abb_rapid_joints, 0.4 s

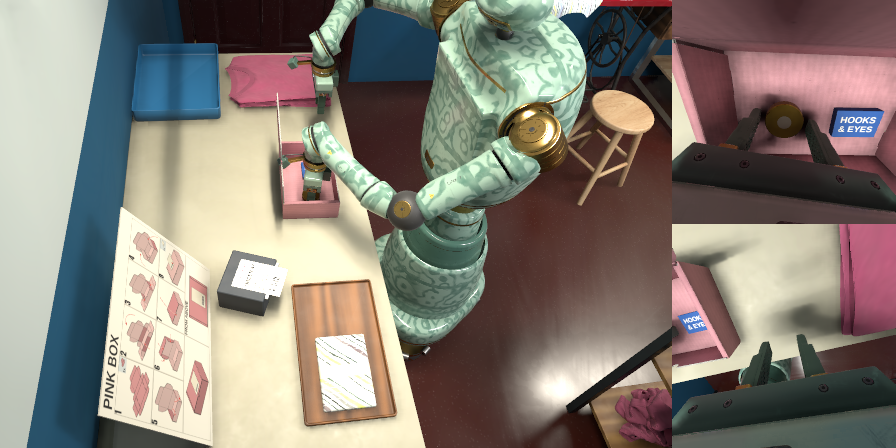R joints 70 62 -74 122 109 -108 99, 398 -276 110, 0 0 -100, -12 -99 0, 36. L joints 58 3 -67 76 86 -117 83, 475 -16 19, 1 -2 -100, -32 -95 1, 63. Torso joints 324. Base. Camera 745 896 1123, -22 -57 -79, -97 24 10
T_ROB_R: MoveAbsJ [70.0,62.4,-74.4,121.8,109.5,-107.9,99.4], vmax, fine, tool0;
T_ROB_R: g_MoveTo 35.9;
T_ROB_L: MoveAbsJ [58.5,3.1,-66.9,75.9,86.1,-117.2,82.6], vmax, fine, tool0;
T_ROB_L: g_MoveTo 62.7;
Set_torso [323.6];
Set_base [0.0,0.0,0.0];

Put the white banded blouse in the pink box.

T_ROB_R: MoveAbsJ [70.1,62.1,-74.4,121.7,109.5,-108.1,99.7], vmax, fine, tool0;
T_ROB_L: MoveAbsJ [65.5,5.5,-66.5,83.3,100.1,-127.7,93.6], vmax, fine, tool0;
